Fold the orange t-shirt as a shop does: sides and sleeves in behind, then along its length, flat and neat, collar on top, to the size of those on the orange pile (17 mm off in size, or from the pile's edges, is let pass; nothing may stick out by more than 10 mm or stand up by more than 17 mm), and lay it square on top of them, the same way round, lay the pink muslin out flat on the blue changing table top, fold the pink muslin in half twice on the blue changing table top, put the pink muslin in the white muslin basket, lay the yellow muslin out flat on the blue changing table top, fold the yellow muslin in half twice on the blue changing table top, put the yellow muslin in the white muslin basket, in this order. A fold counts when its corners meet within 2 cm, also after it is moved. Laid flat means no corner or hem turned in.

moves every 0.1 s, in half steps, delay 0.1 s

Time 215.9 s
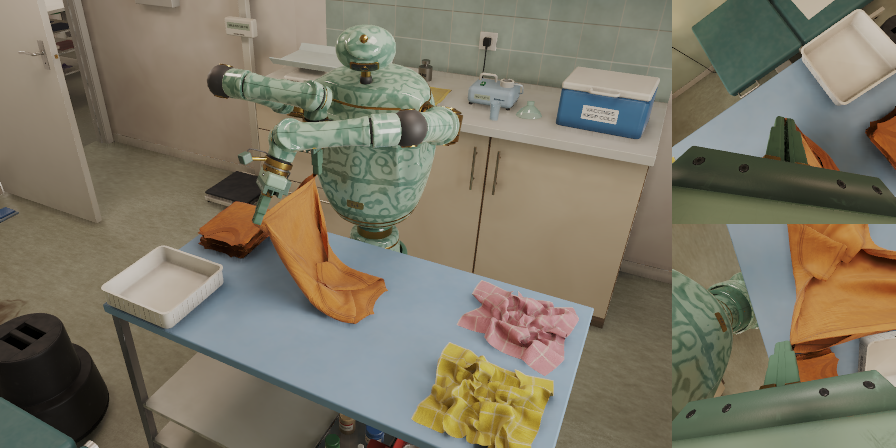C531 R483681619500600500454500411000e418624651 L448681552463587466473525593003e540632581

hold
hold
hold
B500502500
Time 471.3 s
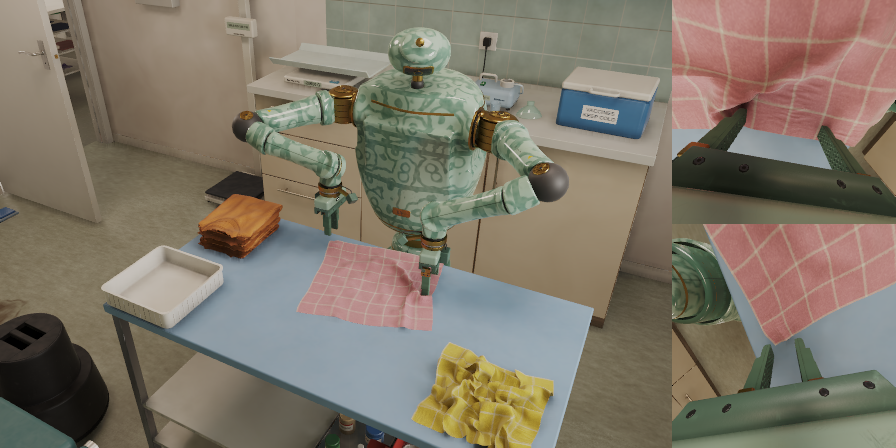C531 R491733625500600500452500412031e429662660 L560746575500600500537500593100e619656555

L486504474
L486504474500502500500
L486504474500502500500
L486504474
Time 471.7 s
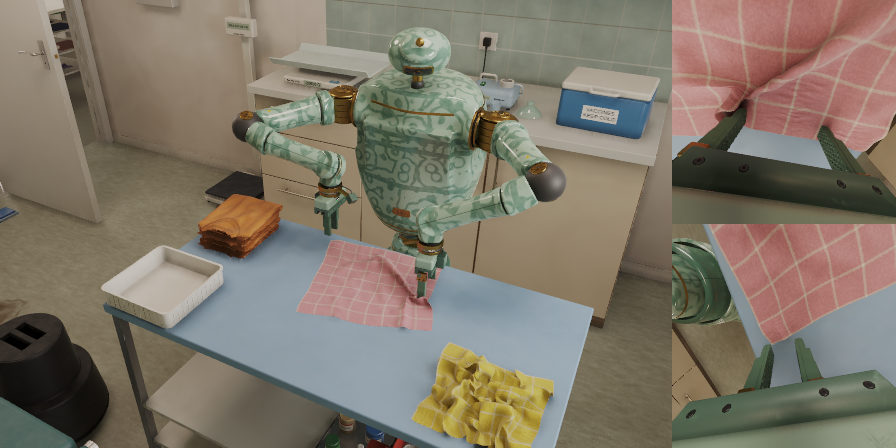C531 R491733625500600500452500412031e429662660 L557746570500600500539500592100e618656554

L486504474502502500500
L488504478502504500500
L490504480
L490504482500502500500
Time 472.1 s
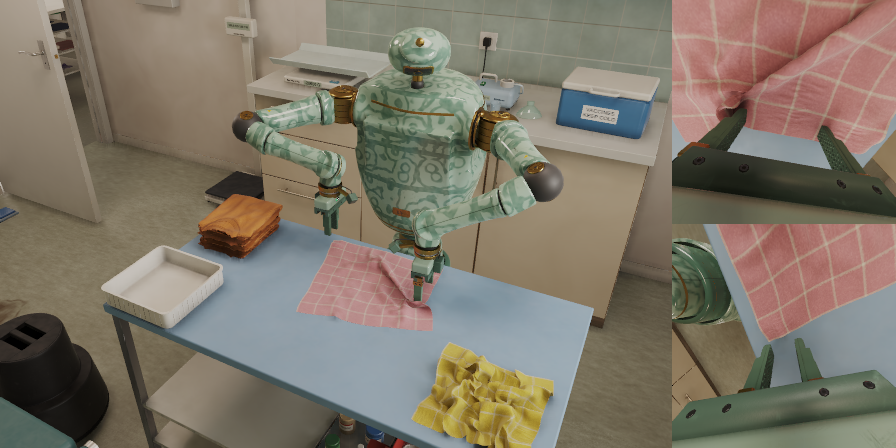C531 R491733625500600500452500412031e429662660 L554746565500600500540500591100e616655554

L492504486500502500500
L494504488
L496504490502502500500
hold
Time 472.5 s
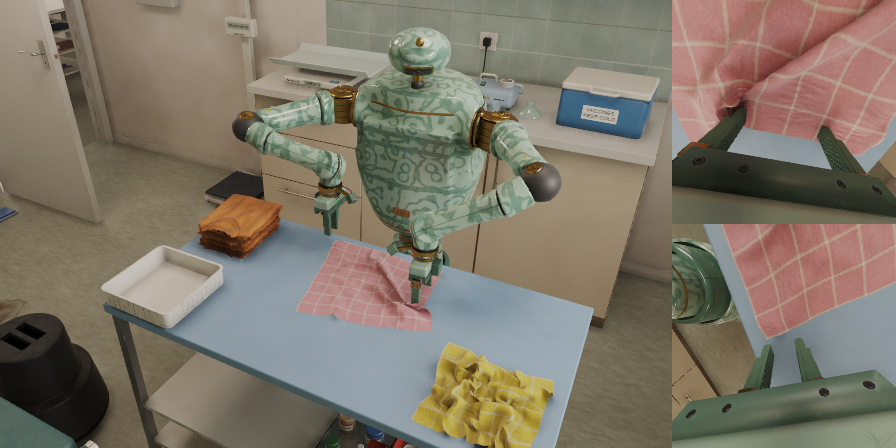C531 R491733625500600500452500412031e429662660 L553746563500600500541500591100e615655554

hold
hold
R496494482500498500500 L500494498500498500496
R492490462500496500500 L500482498
R488490448500494500500 L500472500500498500494
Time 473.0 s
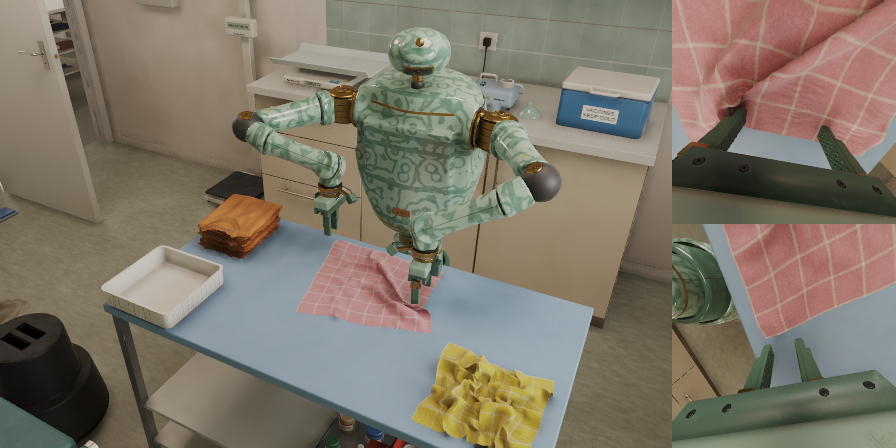C531 R491733624500600500452500412031e430662659 L553746562500600500541500591096e615655554

R486490442500494500500 L500470500500496500500
R484490434500494500500 L500470492500494500494
R482492426500494500497 L498470482502492500500
R482494420500492500497 L496470470502490500494
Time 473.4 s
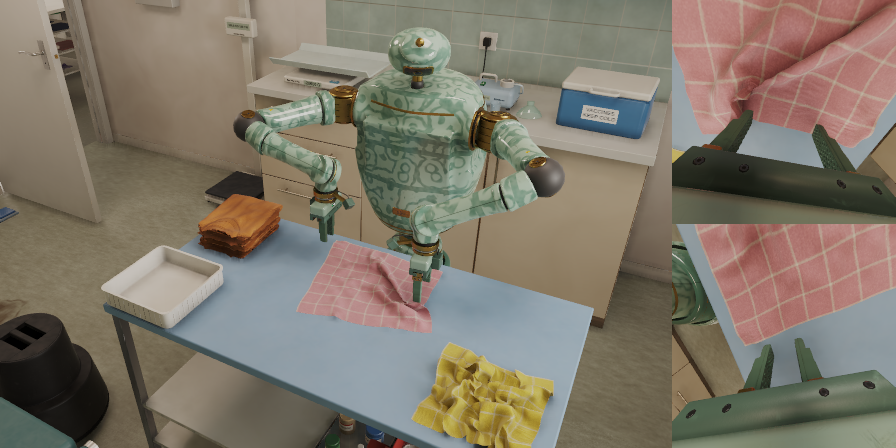C531 R488731611500600500456500410031e432660654 L553740561500600499539500592084e617652554

R480496418498492500500 L496472458500488500500
R480498414498490500500 L496480452500488500494
R480498410498490500500 L496488450500488500500
R480500408498492500500 L494496448500488500494
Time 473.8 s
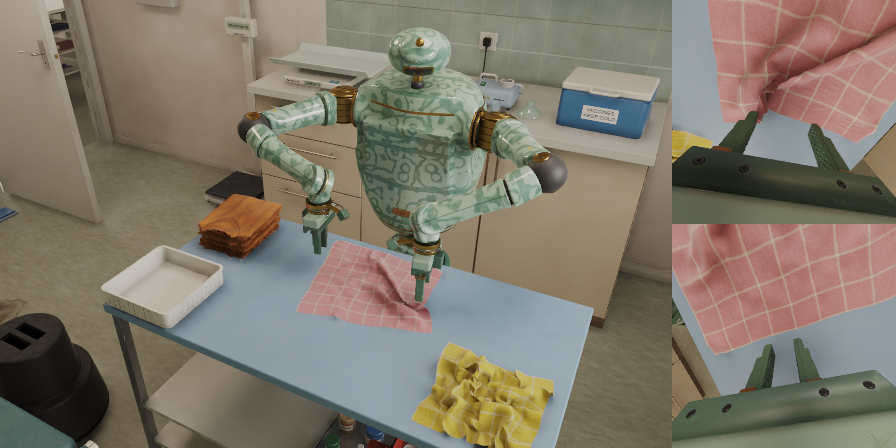C531 R483730591500600501463501407028e438658644 L552734552500600501530499595072e617649555

R480502406498492500500 L494502446498488500500
R480508406500490500500 L494506448498490500494
R480512406500490500497 L494506450500490500500
R482516414498492500500 L494508458500490500494
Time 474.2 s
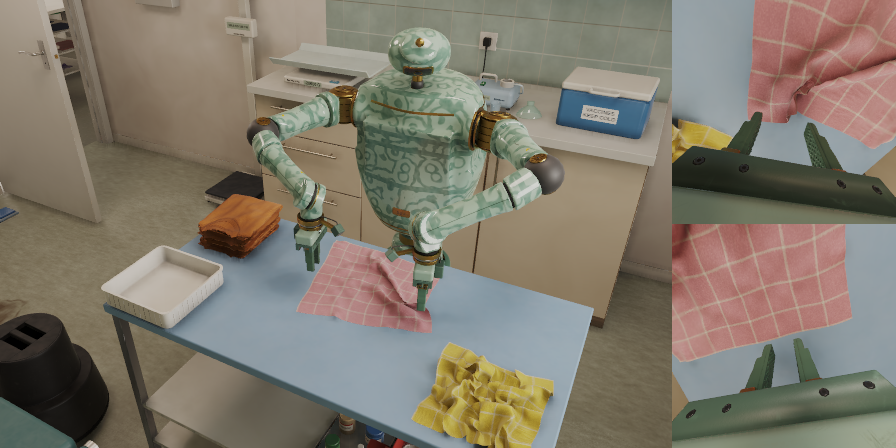C531 R480731574501600501468501405028e445659635 L551735542500600500523500597060e616651554

R484520426496492502500 L496510468498492500500
R484522442498494502500 L498514480498494500494
R486524456498494502500 L498520486500496500500
R488532468498494500500 L500524490500496500494
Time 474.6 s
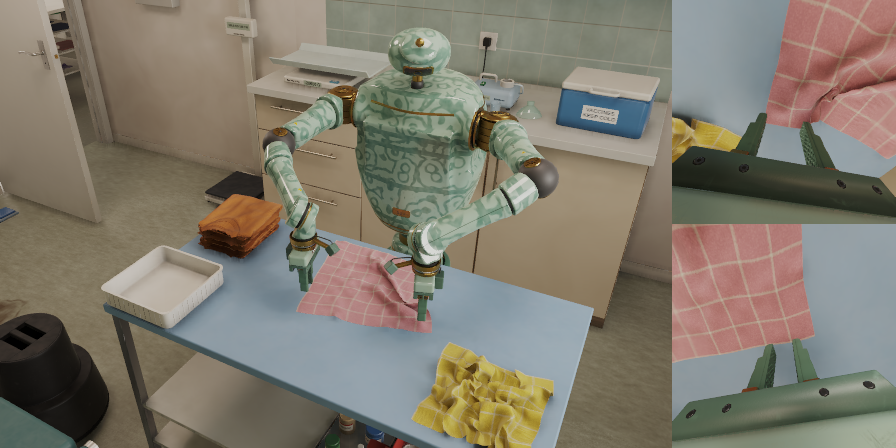C531 R476735558501600501474501404025e458663626 L550737534501600500517500599048e613653554

R490540480 L500524494
R494526490 L500514498498500500494
hold
L500500504500500502494
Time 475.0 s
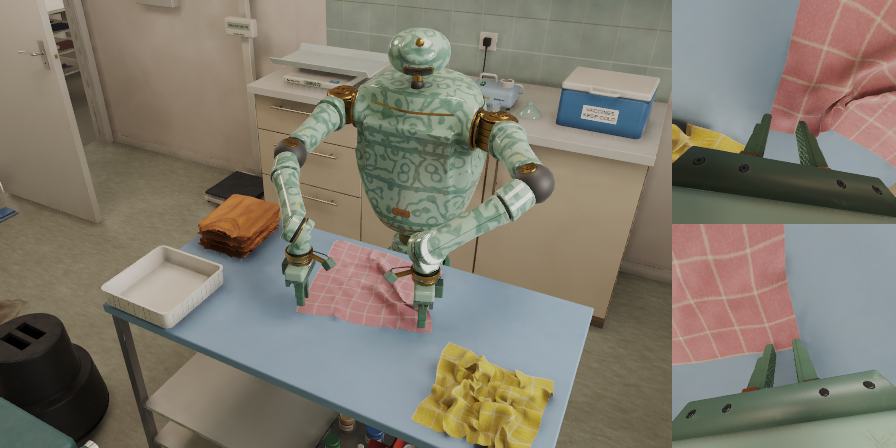C531 R474742553501600501476501403025e464668622 L550742533501600500515500599036e611656554

hold
L500500500500500500495
hold
R500500502 L502498500
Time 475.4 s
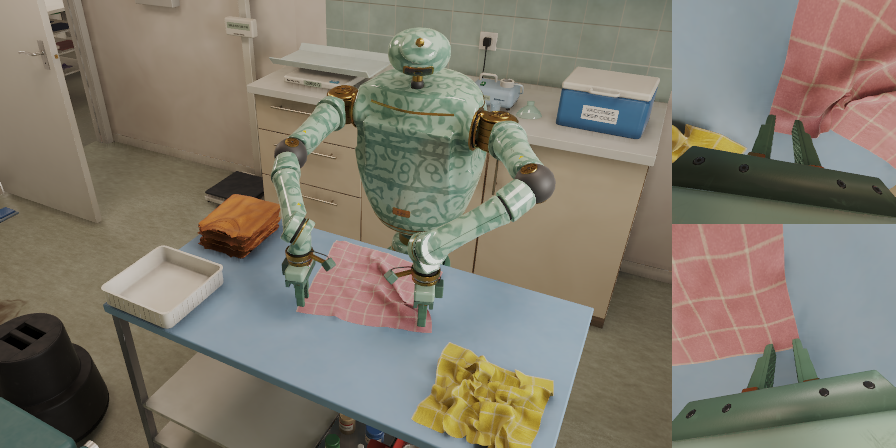C531 R474741553501600500476501403025e464668622 L550742533500600500515500599025e611656554

R500504502500500502500 L510502502
R498510502 L516508500500498500500
R498514502 L512512500
R498516502 L504512500
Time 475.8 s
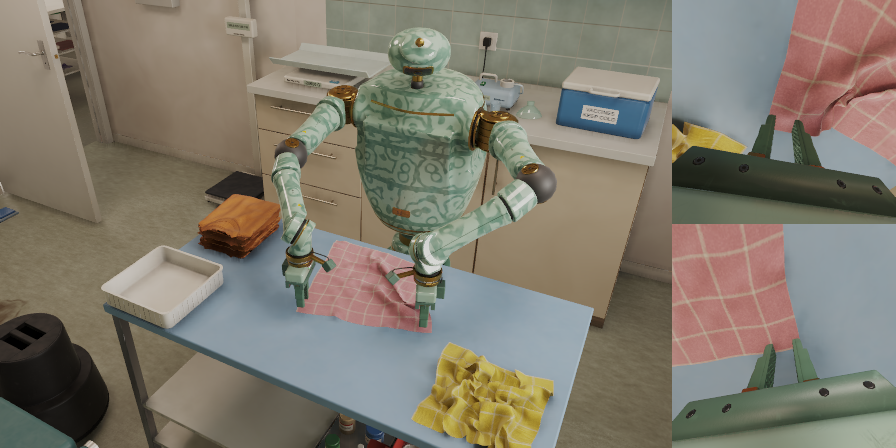C531 R474743553500600500476500403025e465668622 L551743533500600500515500599025e613656554

R500512500 L500508500
R500504500 L500504500
hold
R500500502
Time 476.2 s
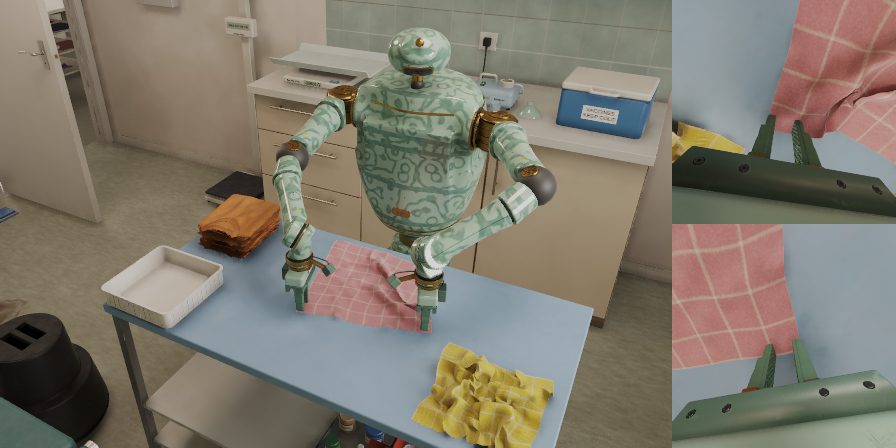C531 R474745553500600501476501403025e466670622 L552745532500600500514500599025e613657554

L500500502
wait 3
L500500500
R500502500 L500502500
R500504500 L500504500
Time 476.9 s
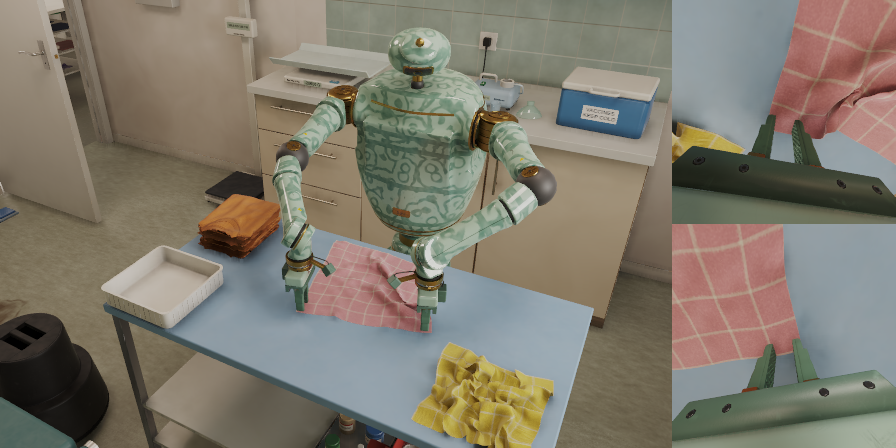C531 R474745553500600500476500403025e465670622 L552745533500600500514500599025e613658554

R500504502 L502504502
R500504502 L502504502
R500504502
R500506502 L500504500
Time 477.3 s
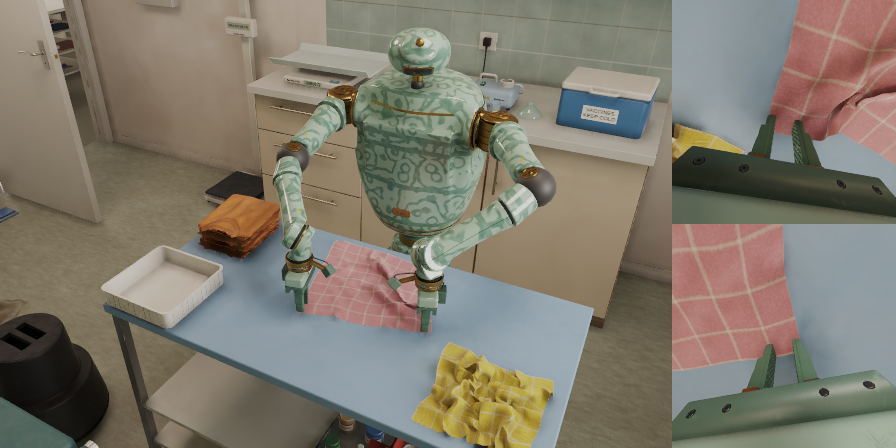C531 R473746553500600500476500403025e466671622 L552746533500600500514500599025e613658554

hold
hold
hold
R500504502500500500497 L498504500500502500500
R498504502 L494504498500504500500
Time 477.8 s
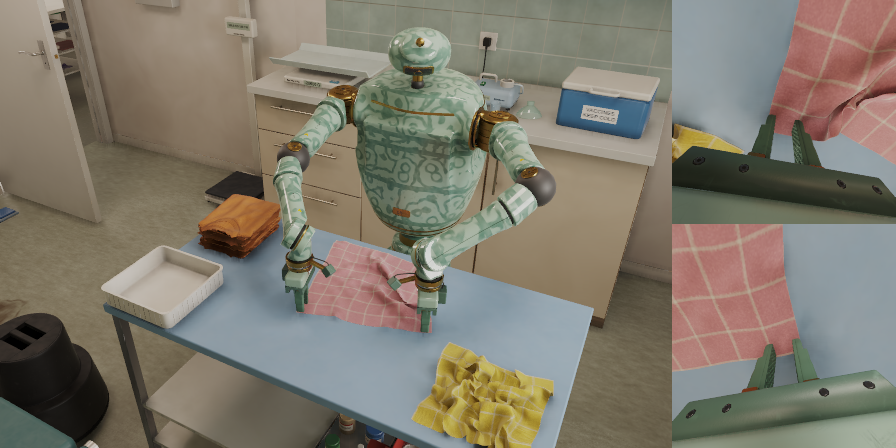C531 R474746553500600500476500403024e466671622 L552746533500600500515500599025e612658554

R494504502500502500500 L490504494500506500500
R492504504500504500500 L486502492500506500500
R488504504500504500500 L486502492500506500500
R486506504500504500500 L484504492500506502500
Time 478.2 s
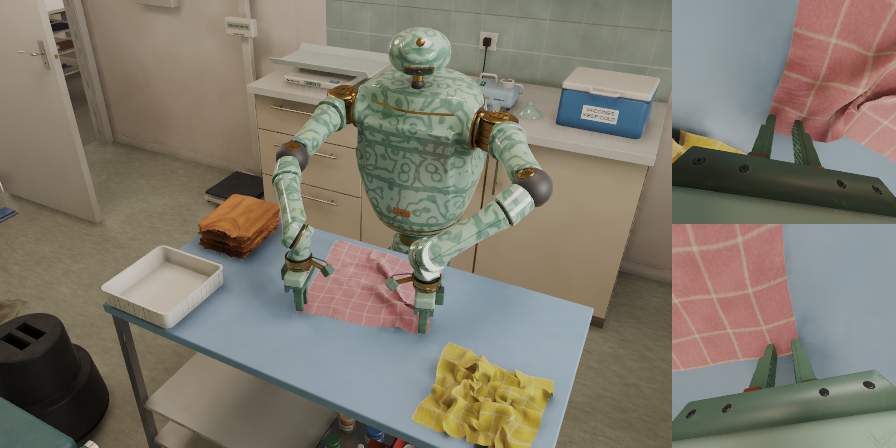C531 R473746553500600500475500403022e465671622 L550746531501600500518500598025e611659554

R486504504500506502503 L484504492500506502500
R488504504500506502500 L482502490500506500500
R486506504500506500497 L480502488500508500500
R484506506500506500500 L480504488500508500500
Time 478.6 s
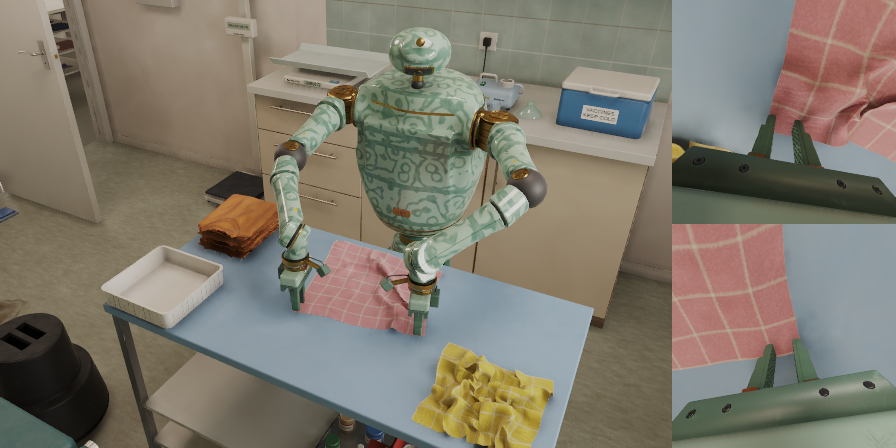C531 R471746554500600500471500404025e464671623 L547746530500600500523500597024e607659554

R484504506500506500500 L480504490500508500500
R484504506500506500500 L480504490500508502500
R484504506500506500500 L478504488500510502500
R484506506500506502500 L478504488500510500500
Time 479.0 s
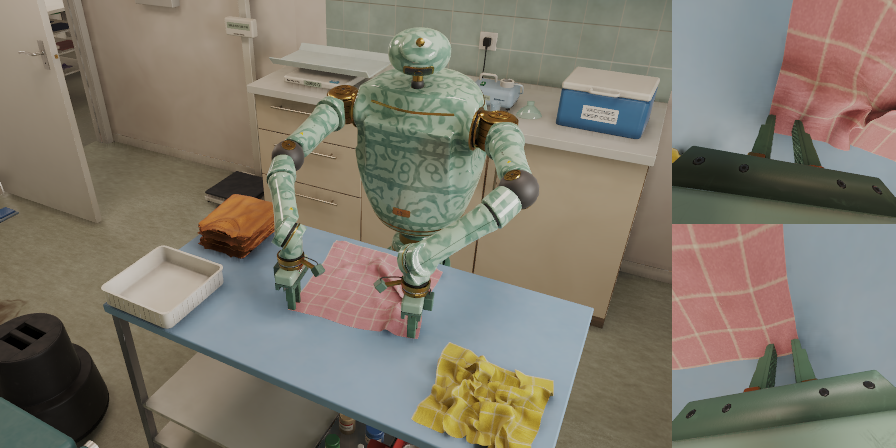C531 R468746555500600500467500406022e462670624 L543746527500600500528500596024e603660554

R482506506500506502503 L478504488500508500500
R482504506500506500500 L478504488500508500500
R482504506500506500500 L478504486500510500500
R484506506500506500500 L478504486500510502500
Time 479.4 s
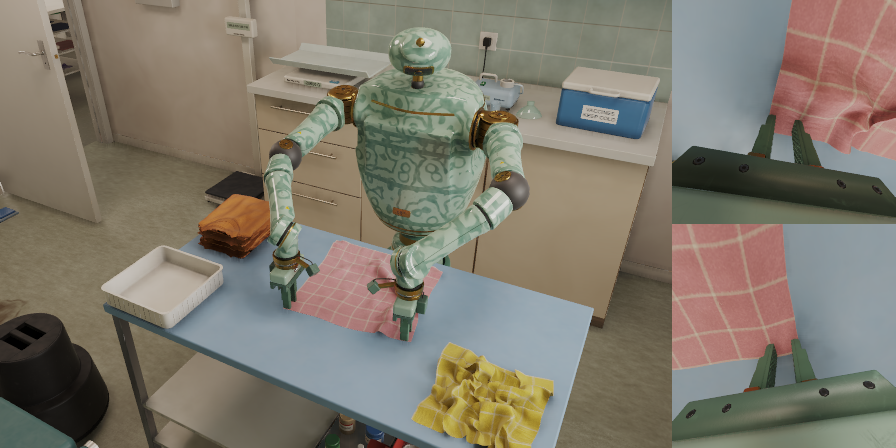C531 R465746556500600500463500407022e460670625 L539746525501600500534500594024e598661554

R484506506500506502500 L478504488500508502500
R484504506500508502497 L480504490500508500500
R484506504500506500500 L480504490500508500500
R484506504500506500500 L480504490500508500500
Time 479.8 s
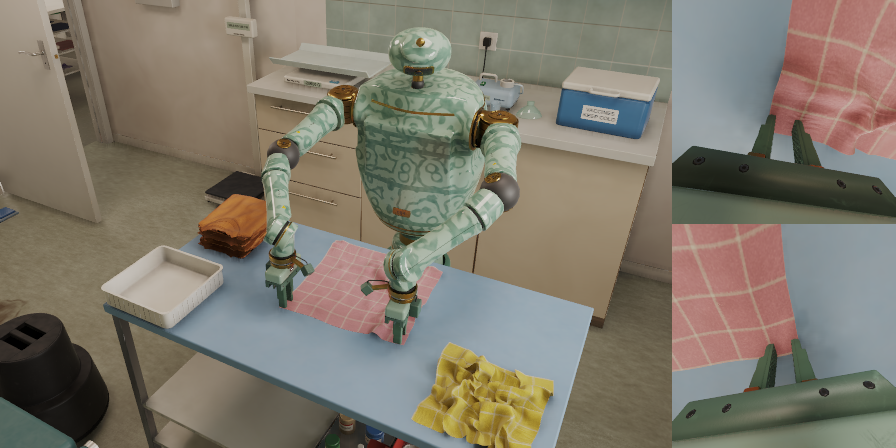C531 R462746557500600500458499409022e458670626 L535746522500600500540500592024e592663555

R486506504 L482504490498508500500
R486504504500504500500 L482504490500508502500
R488504506500506500500 L484504490500506502500
R488506504500506500503 L486504492500506500500
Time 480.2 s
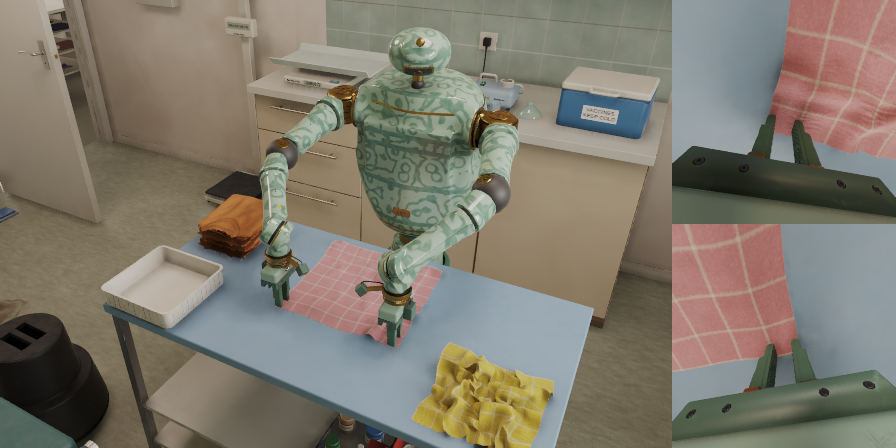C531 R459746557500600500455500411022e457670627 L531746520500600500545500589025e588664557

R490506504 L488504494500506500500
R490506504500502502500 L488504494
R492504504500502502497 L490504494500504500500
hold
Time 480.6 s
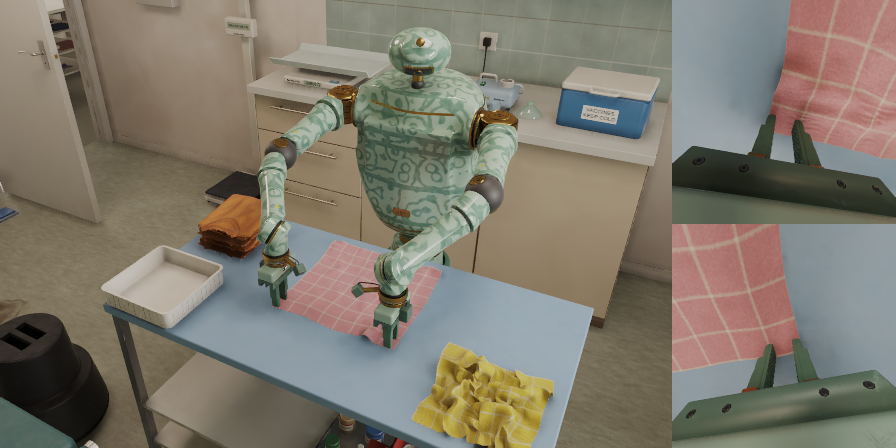C531 R458746558500600500453499412022e456670628 L529746518500600500548500588024e583665558

hold
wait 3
R498504500500502500500
R496504502502502500500 L500504498500498502500
R496504502502502500500 L502504498
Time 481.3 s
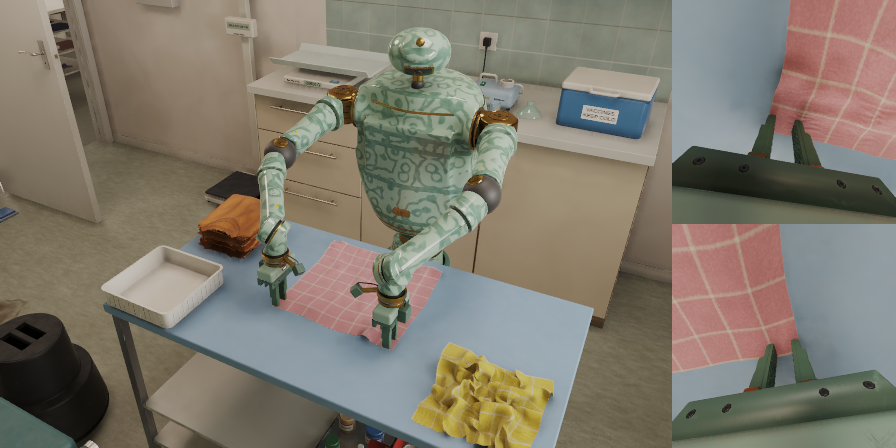C531 R458746558500600500452500412022e456670628 L529746518500600500548500588024e583666558

R496504502 L504504496
L504504496
R496504502 L506504496
hold
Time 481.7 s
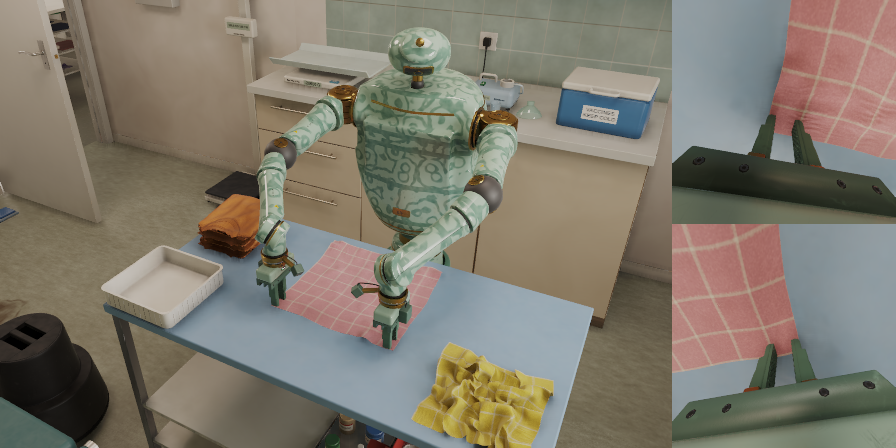C531 R457746558500600500452500412022e456670628 L529746518500600500548500588025e584666558

hold
L502502498
hold
hold
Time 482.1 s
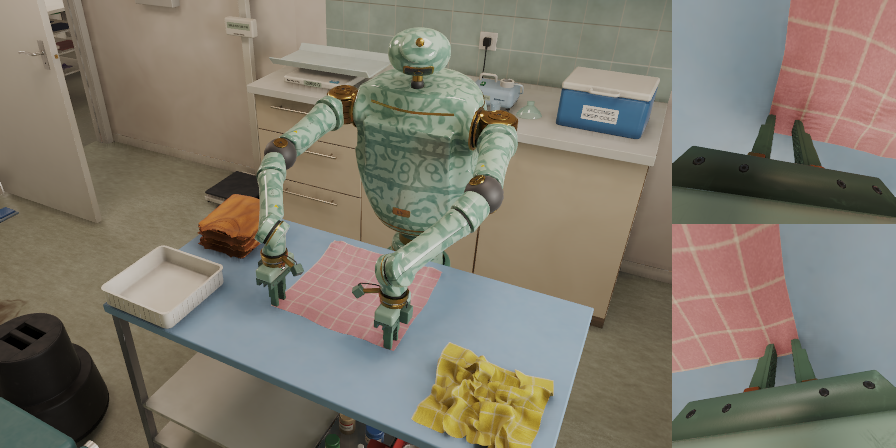C531 R457746558500600500452500412022e456670628 L530746518500600500548500588025e584666558

hold
R498500502 L500498500
R498494502498500500504 L500492500498502500500
R498484500 L500484498
R500474498500500500506 L500474500500500500508
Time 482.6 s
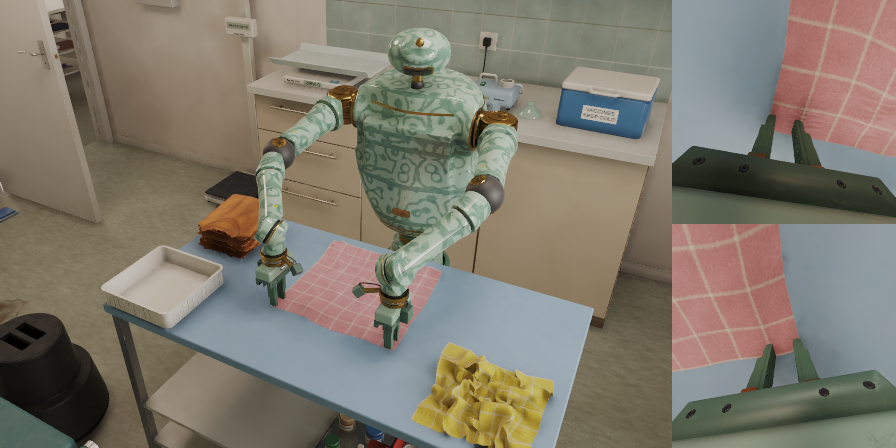C531 R457746558500600500452500412026e455670628 L530745517500600500548501588025e585665558

R500470498 L500472500
R500472498 L498472498500500500505
R498476498 L498474498
R498480498 L500480498
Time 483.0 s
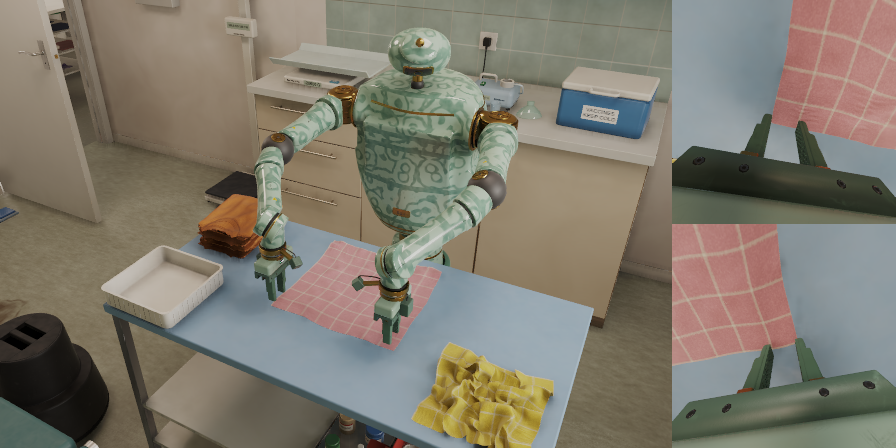C531 R457740558500600500452500412032e455667628 L529740517500600500548501588035e585662557

R500488500 L502488498
R502494502500498500503 L500494500
R500498502
L500498502
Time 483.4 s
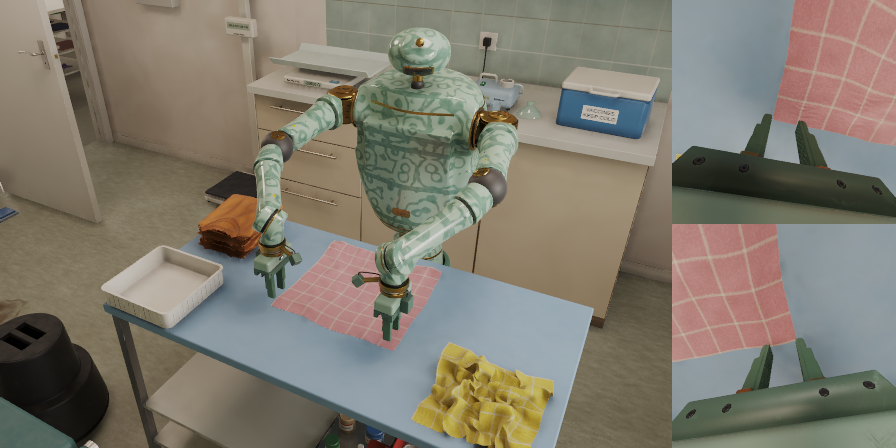C531 R456738557500600500452500412035e454665628 L529738516500600500548501588035e585660557

hold
hold
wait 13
R502512502500502500500 L504512502
R502524502 L508526504500500498500
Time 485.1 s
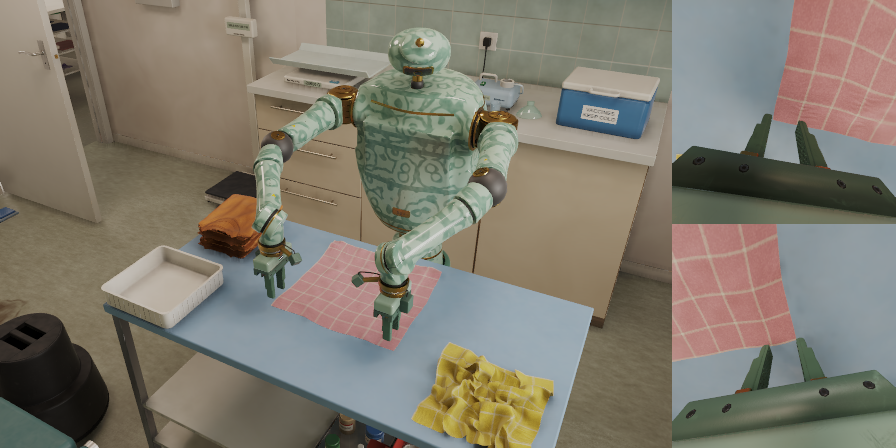C531 R456738557500600500452500412035e454665628 L529738516500600500548501588035e585660557

R504530502 L508532504
R502526502 L506526502
R502518502 L504518502
R502512502 L502512502
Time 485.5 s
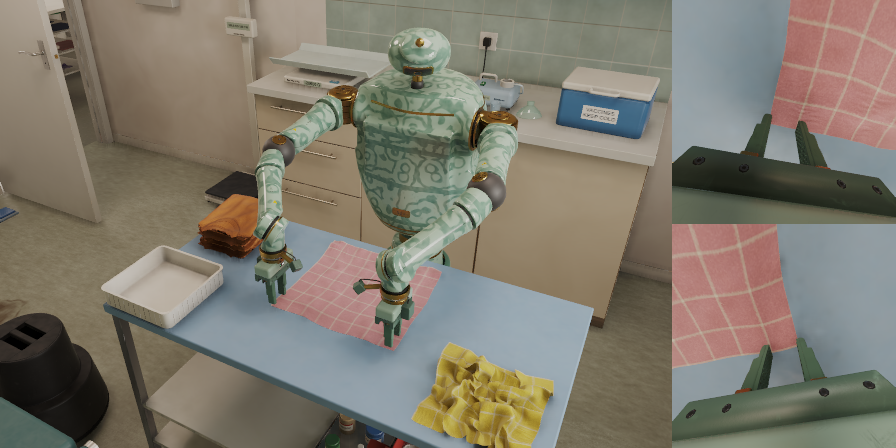C531 R457743558500600500452500412035e456668628 L531743517501600500548500588035e585663557

R500506500
hold
hold
hold
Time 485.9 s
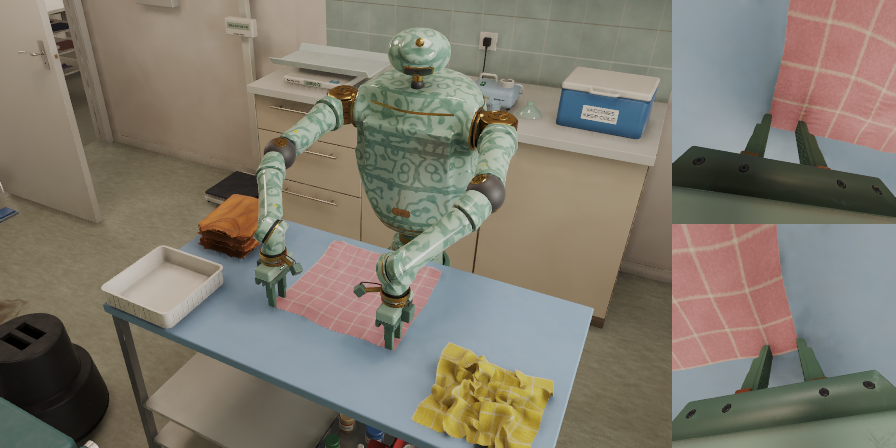C531 R457745558500600500452500412035e456670628 L531745517501600500548500588035e585664557

L500500500
R500502500 L500504500
R500506500 L500506502
R502508502 L500506502
R502506502 L500506500
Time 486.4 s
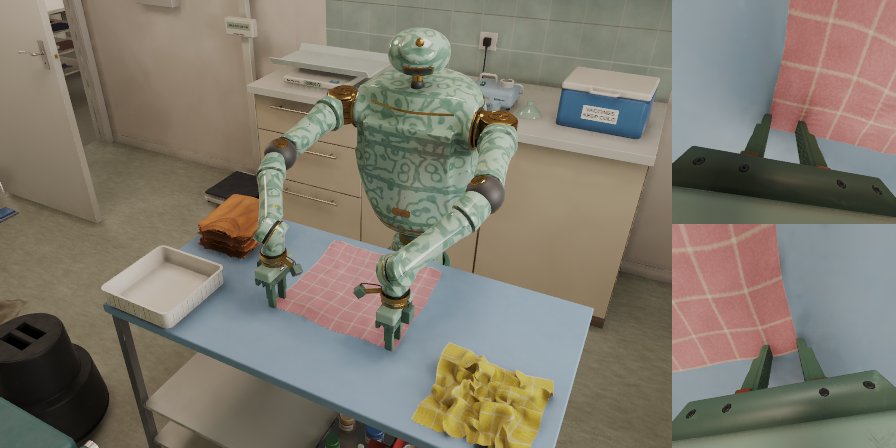C531 R457746558500600500452500412035e457670627 L531746517501600500548500588035e585665558

R500506502 L500506500
R500508502
hold
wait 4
R502506502500500500495 L500506502500500500496
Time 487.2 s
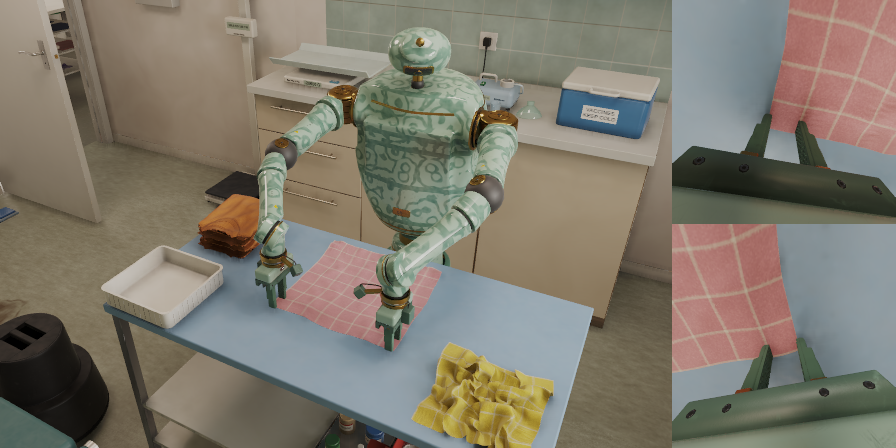C531 R457746558500600500452500412035e457670627 L531746517501600500548500588035e584665558

R502506504 L502506502
R502508504500500500497 L502506504500500502495
R502506506 L502506506
R502506506500500500495 L504506504502500500497
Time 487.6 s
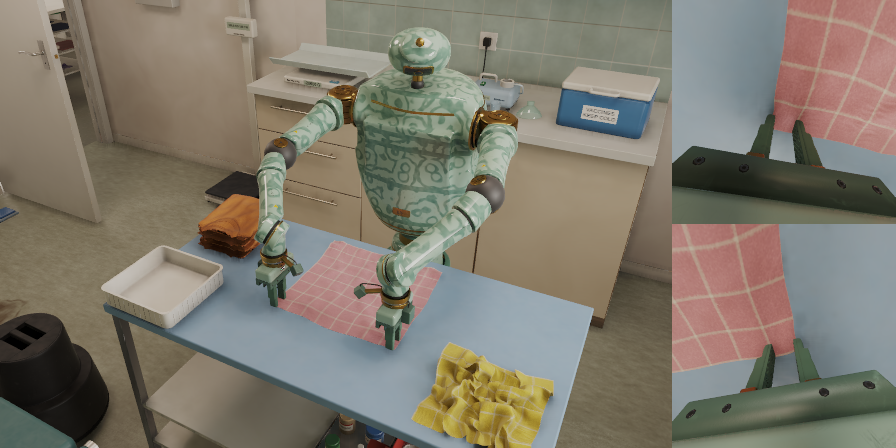C531 R457746558500600500452500412027e456670628 L531746517500600500548500588026e585665557

R504508506 L504506506
R504506506500500500497 L504506506500500500496
R504506508 L504506506
R502506506500500500496 L504506506500500500496
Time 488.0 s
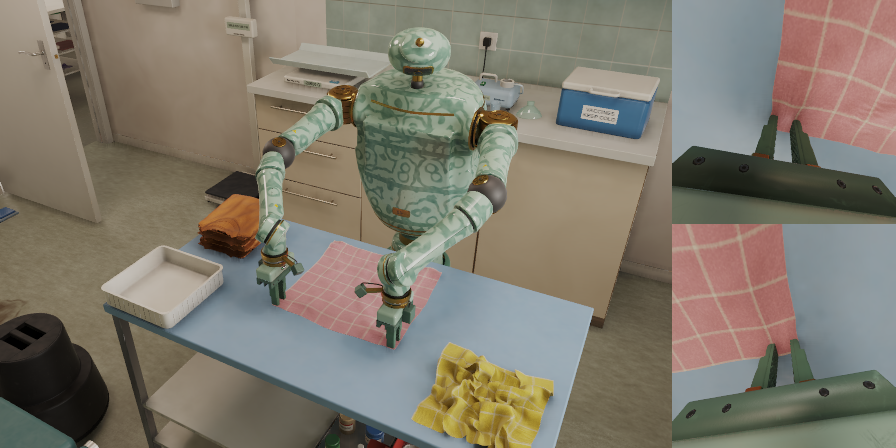C531 R457746559500600500452500412019e455670628 L531746518500600500548500588019e586665557

R502508506 L504506508
R502506506500500500496 L504506506502500500495
R504506508 L504508506
R502506506502500500497 L504508506500500498497
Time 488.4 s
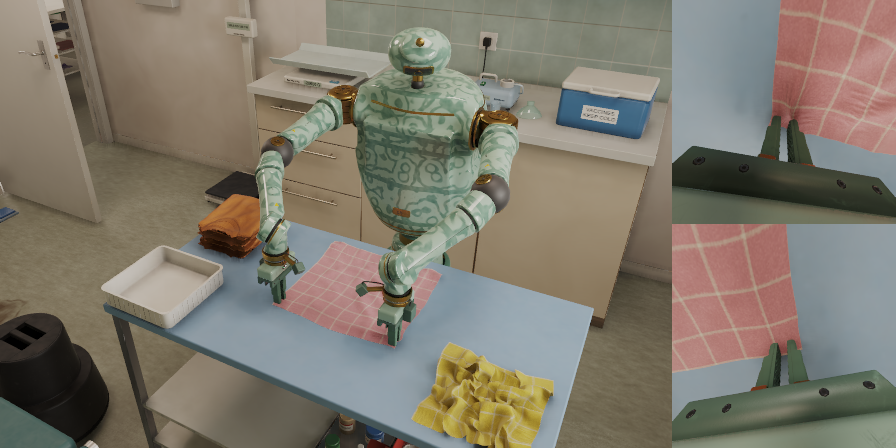C531 R458746560500600499452499412010e453670630 L532746519499600500548500588011e588664557

R504506506 L506508508500500498500
R502506506500500500497 L504506506502500500497
R504506508 L504506506
L504508506
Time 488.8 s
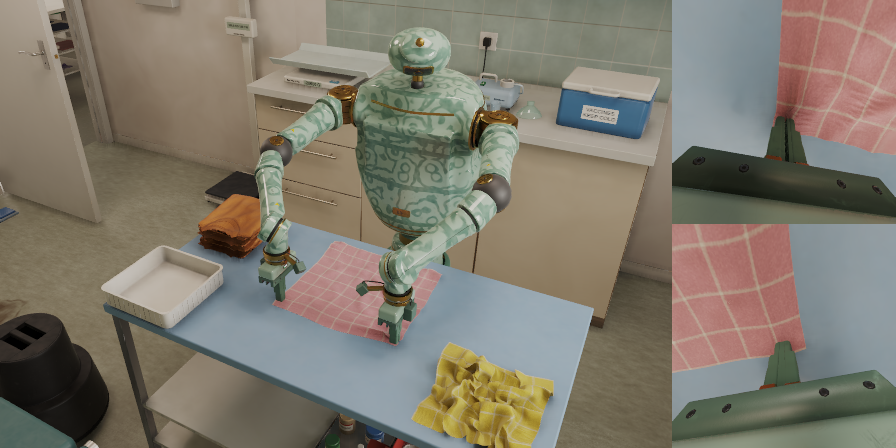C531 R458746561500600500452500412000e453669630 L532746520500600500548500588002e588664556

hold
hold
R502508504 L504506504500500498504
hold
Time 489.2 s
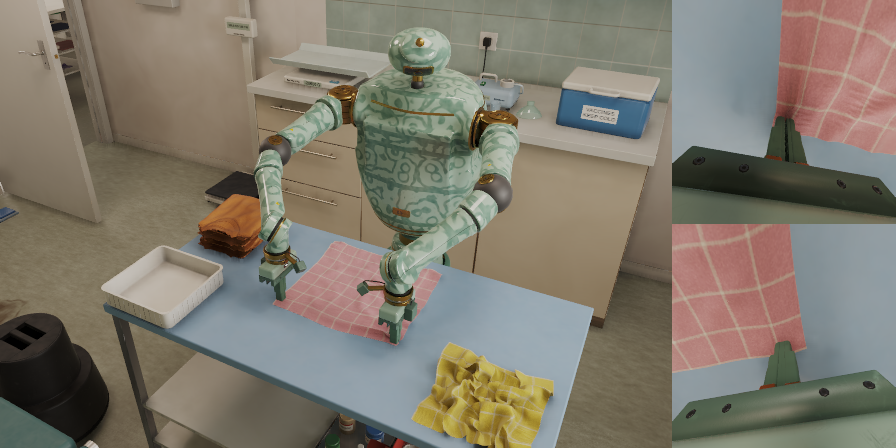C531 R459746561500600499452499412000e452669630 L532746520499600500548500588002e589664556

L502506504
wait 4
R500498502
R502498502506500498520
R500496500
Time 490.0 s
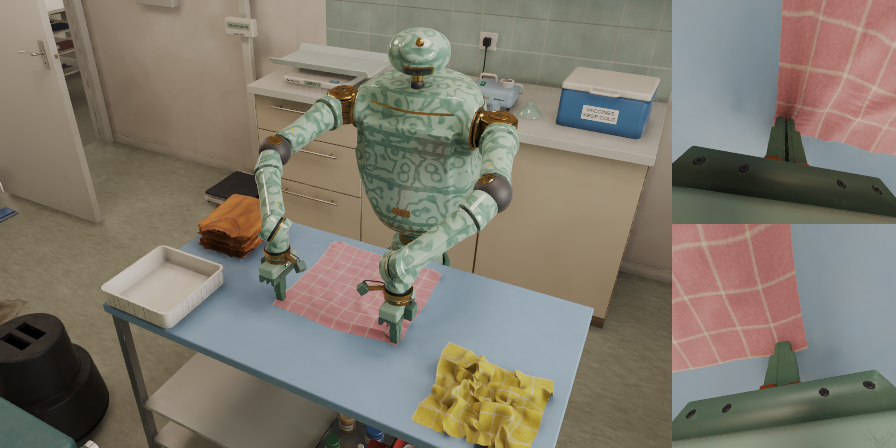C531 R459746561500600500452500412000e452669630 L532746520500600500548500588002e589664556

R498494496502500500525
R496492492
R496496490
R496500492
